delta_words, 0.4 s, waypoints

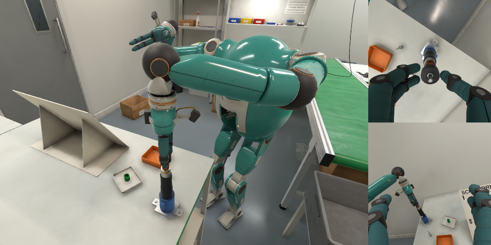R -125 95 717, -27 12 -95, -91 29 30, 126, tips 0 -75 146, 12 74 147, -12 74 147. L -42 319 346, 0 100 -1, 6 0 -100, 33, tips 0 27 145, 12 -23 147, -12 -24 147. Base. Camera 551, 1 53 85, 100 -2 0

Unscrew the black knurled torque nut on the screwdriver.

R right 0 L down 1 near 1 cw 50 open 1t500500500i500499500m500498500 B500500500
